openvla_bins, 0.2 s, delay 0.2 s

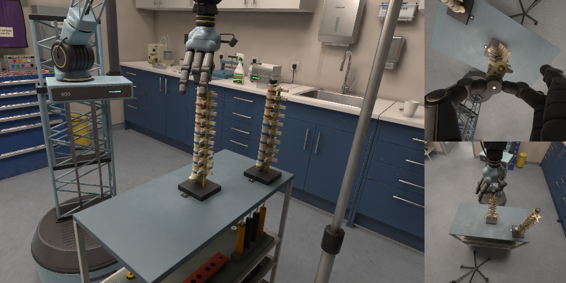R -32 -184 924, -6 93 36, -27 34 -90, 25, tips 0 -27 158, 30 95 176, 0 21 160, -30 98 176. Camera 557, 6 -93 -36

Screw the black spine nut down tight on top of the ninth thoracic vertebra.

128 128 128 124 194 153 16 128 128 128 128 128 128 128 128 128 128 128 128
